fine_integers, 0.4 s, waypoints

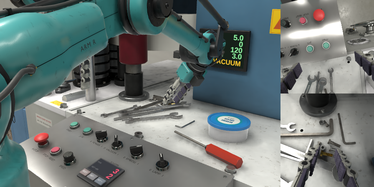R 791 100 28, 6 58 -81, 96 -25 -10, 36. L 453 219 128, 0 0 -100, 0 100 0, 116. Camera -18 -488 354, 70 65 -29, 68 -74 -1
79132,9986,2829,-21032,-15778,-5763,3633,45325,21853,12798,-6,-31398,-34,11600

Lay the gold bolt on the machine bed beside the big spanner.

79143,9969,2624,-21041,-15780,-5756,2332,45330,21849,12797,-7,-31407,-18,11600
